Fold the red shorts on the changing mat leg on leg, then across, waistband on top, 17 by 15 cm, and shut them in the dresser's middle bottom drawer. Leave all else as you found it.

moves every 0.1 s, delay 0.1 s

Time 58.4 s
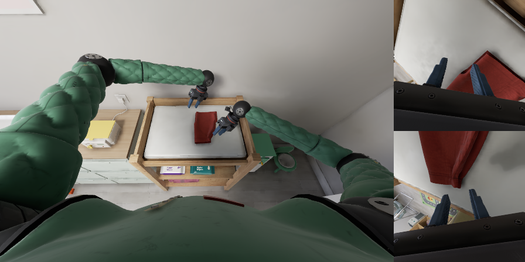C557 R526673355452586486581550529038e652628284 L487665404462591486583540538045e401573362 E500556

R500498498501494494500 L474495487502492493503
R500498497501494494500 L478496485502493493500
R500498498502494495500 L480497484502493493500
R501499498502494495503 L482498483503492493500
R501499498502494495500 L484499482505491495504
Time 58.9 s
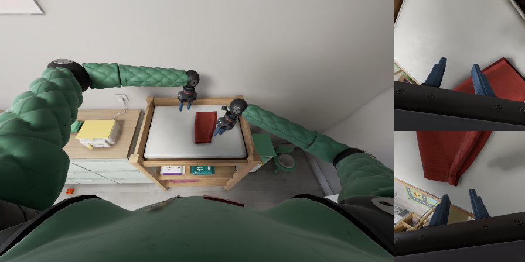C557 R527673354462591484582541540038e651627289 L475663397476596486582527551048e380573354 E500556

R500499498503491495500 L485499481505490496500e476501487
R499499498505489496500 L486499481505489496500
R497500498506488497500 L485499481506489497500
R497500497506487497503 L484500480506490497503
R496500498505488497500 L485499480506490496500
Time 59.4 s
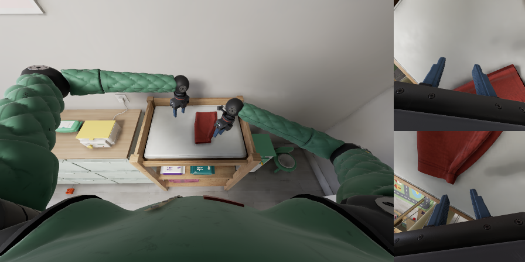C557 R527673354472595485575531558044e649625294 L467664387486599493571515568056e364574346 E500556

R495501498505488497500 L485499479506490497500
R494500498506487496500 L486499478506490497500
R494500498506487496500 L486500478506489497500
R494501498505488497500 L486500478505489497500e480502483
R493501498505488497503 L486499478505490497504
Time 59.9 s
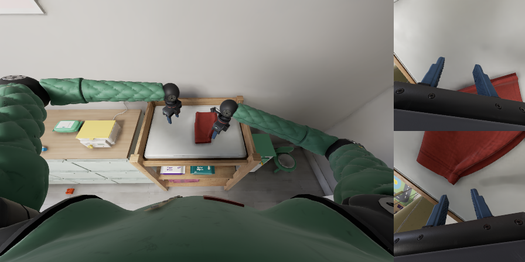C557 R525674353482598489560520577044e646625299 L460664376493600503557502582055e350576335 E500556

R492501498506488497500 L487499477506491497500
R492502497506488497503 L488500477506491497505
R492502497505488497500 L488500477506490497500
R492502498505489497500 L488500477505490497500
R491502498505489497500 L488500476505490497500e484504481
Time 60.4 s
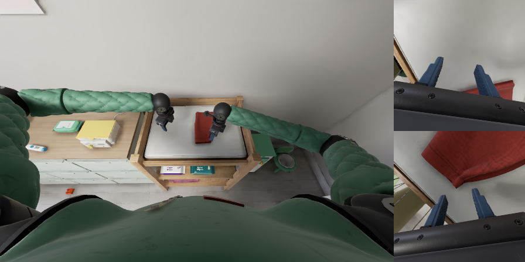C557 R521676353489599495544510589048e643625304 L453664366497599512542491590060e338578324 E500556

R491502498505489497503 L489500477505491497500e485502482
R491502498505489498500 L490500477505491497500e486503482
R491503497505489498500 L490500476505491497503e487505481
R491503497505490498500 L491500477505492498500e488504483
R491502498505490497500 L491499477505492498504
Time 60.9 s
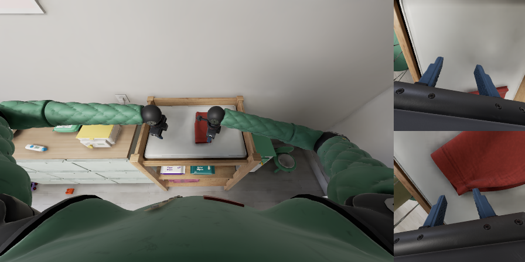C557 R516678352494600503523498597051e638625309 L446665353500598522523479595060e329579312 E500556

R491502498504490497500 L492500478505492498500
R491503497504491498503 L492501478505492498500
R492503498504491498500 L493500478504492497500e490512478
R493502498504491498504 L494500480504493498500e490520474
R493502498503493498500 L494501482504494499500e493528471
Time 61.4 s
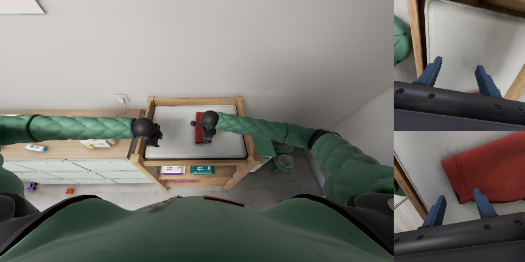C557 R511680352498599510504490599055e634626313 L441666342501595530507470595064e322583301 E500556

R494502498503494499500 L496500484503495498500e494530469
R495501498502495499500 L496500487502496499500e496526473
R498499498501497499500 L499499492502497500500e498515486
L501499497501499500500
hold
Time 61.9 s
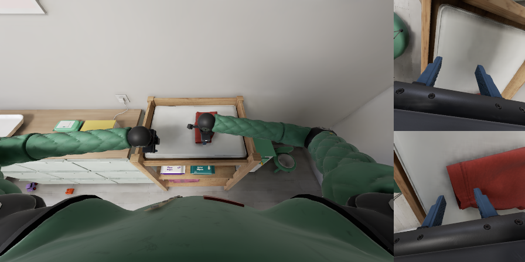C557 R508681352499599514495486599055e631626316 L439666336500594534499466594064e319596287 E500556

hold
R501499499
hold
R502499498 L501499498
L502499498
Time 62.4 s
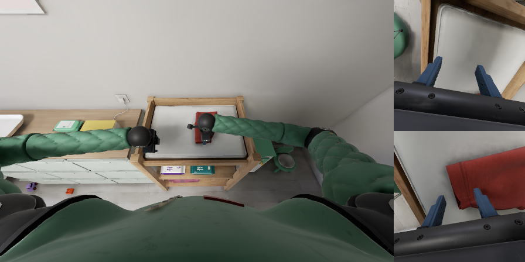C557 R508681351499599514495486599055e631626316 L439666336500594534500466594064e319596286 E500556

R502499499
hold
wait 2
R501500500
R501502500
R501503500
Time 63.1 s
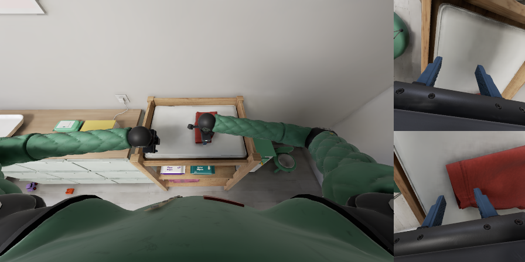C557 R508681352499599514495486599055e631626315 L439666336500594534500466594064e319596287 E500556

R501503500
R501503500
R501504500
R501504501
R501503500
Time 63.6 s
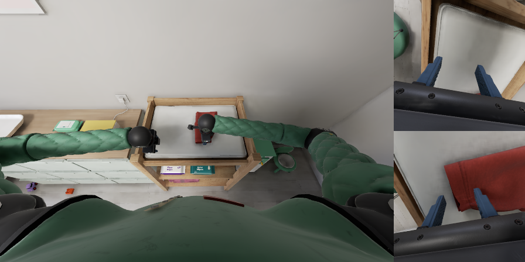C557 R508684352499599514495486599055e631627315 L439666336500594534500466594064e319596287 E500556

R501503500
R501503499
R501503499
R501503499
R501503499
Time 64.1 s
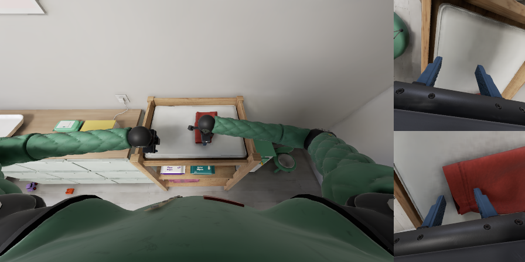C557 R508686353499599514495486599055e631628315 L439666336500594534500466594064e319596287 E500556

R501503499
R501503499
R501503499
R501503499
R501503499
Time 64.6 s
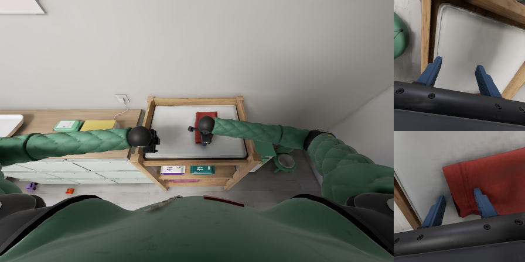C557 R508688353499599514495486599055e631628314 L439666336500594534500466594064e319596287 E500556

R501503499
R501499499
hold
hold
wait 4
R501500500499500500500
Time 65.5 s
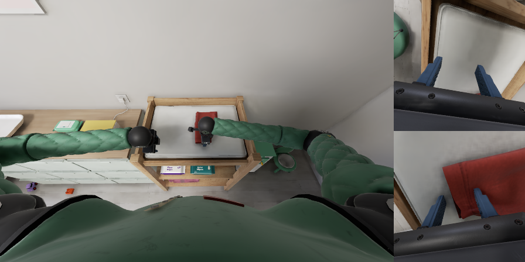C557 R508689353499599514495486599055e631629314 L440666336500594534500466594064e319596287 E500556

R501501500498500500500
R501501500497500500500
R501501500497500500500
R500501499498500500500
R500500500498500500495
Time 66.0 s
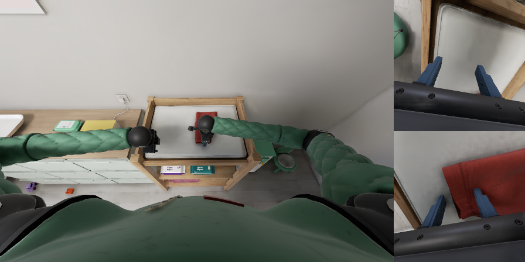C557 R508690353499600509495491599055e630629314 L440666336500594534500466594064e319596287 E500556

R500500501
R501500501501500500491
R501500501
R501500501501500500495
R501500502
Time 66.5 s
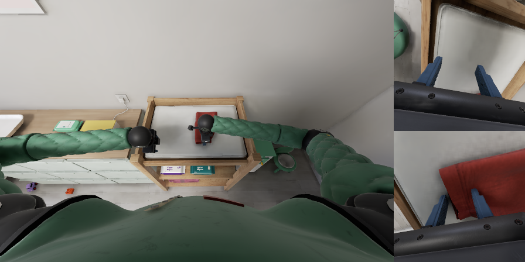C557 R508690354500600508495492600046e630629315 L440666336500594534500466594064e319596287 E500556

R501501501501500500495
R500501502
R500501502501500501495
R500500502502500501500
R501500501502500500495
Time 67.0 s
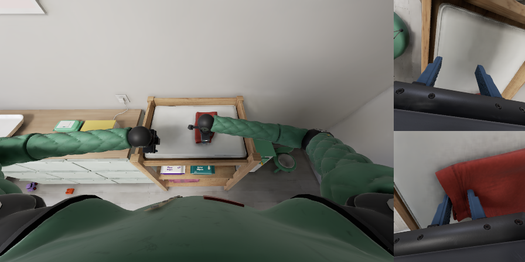C557 R508690355499599510496490599031e630629315 L440666336500594534500466594064e319596287 E500556

R501501502502500500500
R501501501502500500495
R501500501502500500500
R501500501503500500496
R501501502503500500500
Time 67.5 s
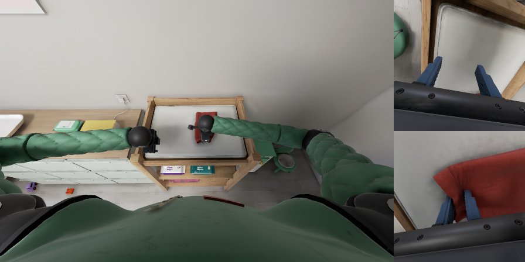C557 R508690357499599514496486599021e630628315 L440666336500594534500466594064e319596287 E500556

R501501502503500500494
R501500502504500500500
R501501502504500501494
R501501501502500501494
R501501501
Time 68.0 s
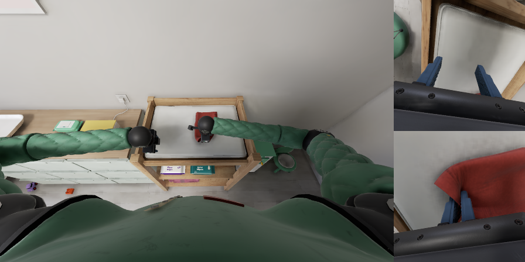C557 R508689358499598521496479598008e631629314 L440666336500594534500466594064e319596287 E500556

hold
hold
hold
R501500499
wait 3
R501498499
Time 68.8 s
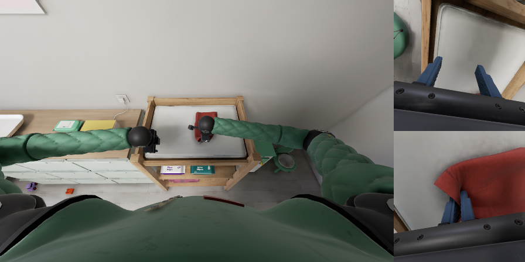C557 R508689359499598521496479598007e631628314 L439666336500594534500466594064e319596287 E500556

R501497499501500500500
R500497499503500499500
R500495497504500500500
R500492496504500500500
R501491495504500500500
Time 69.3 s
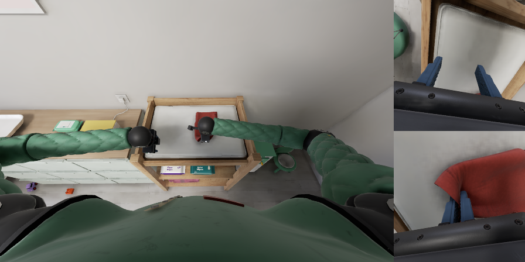C557 R508687358499597525496475597007e631628314 L440666336500594534500466594064e319596286 E500556

R501491495505500500500
R501492494506500501500
R500492493506500501500
R500492490506500500500
R499492487507500500500
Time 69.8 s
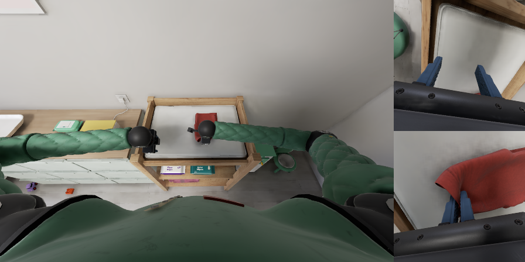C557 R508683355499594535496465594007e632628313 L439666336500594534500466594064e319596287 E500556

R498492483507500501500
R498493481507500501500
R498494479507500500500
R498494477507500500500
R497495475506500500500
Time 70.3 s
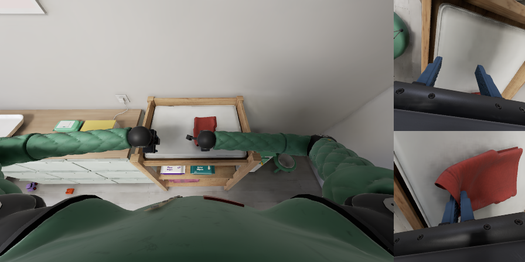C557 R506680346498588547496453588007e633631310 L439666336500594534500466594064e319596287 E500556

R497496474505500501500
R497496473505500501500e496507496
R497497472504500500500
R497497472503500500500
R497498473503500500500
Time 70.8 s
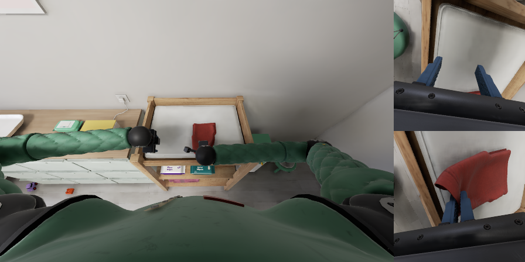C557 R504678332498584554496446584007e631636306 L439666336500594534500466594064e319596287 E500556

R497498474
R498498475501500500500
R498498477501500500500
R498498479e494506498
R498499480501500500500e494505499
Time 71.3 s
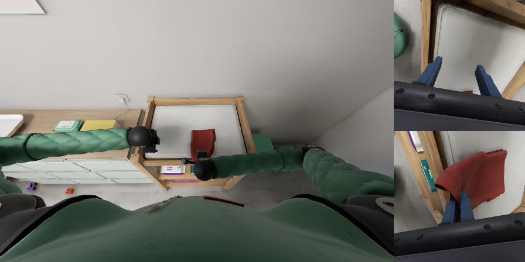C557 R502678319498582557496443582007e628642302 L440666336500594534500466594064e319596287 E500556

R498499481
R499499483
R499498486
R500498492
hold
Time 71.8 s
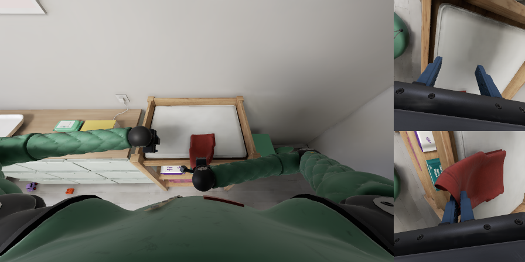C557 R501677311498582557496443582007e625646300 L440666336500594534500466594064e319596287 E500556

hold
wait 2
R500499493498500500500
R500499488496500500500
R500498488495500500500
R500497489494500500500
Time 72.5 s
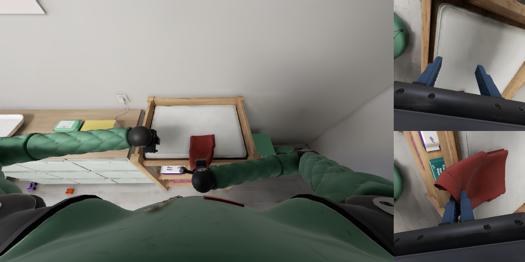C557 R500678308498584555496445584007e624647299 L440666336500594534500466594064e319596287 E500556

R500497490494500500500
R501497492494500500500
R501497495494500500500
R501496497494500500500
R501495499495500500500
